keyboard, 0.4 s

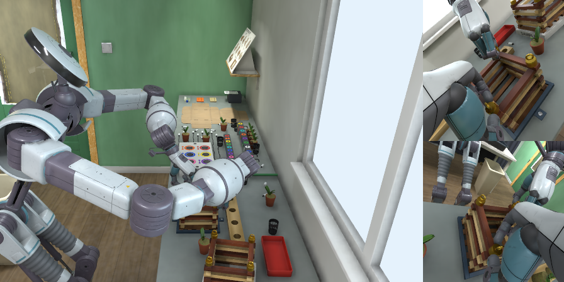R 42 859 1215, 1 100 1, -82 0 57, 13, tips 24 35 133, 26 82 135, 9 54 92. L -91 860 1341, -2 100 0, -93 -1 37, 14, tips 24 -34 133, 26 -83 135, 9 -54 93. Base. Camera 976, 1 42 91, 100 -3 0

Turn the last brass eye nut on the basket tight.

R> a2 q33 L> a1 r1 w1 q33 x1
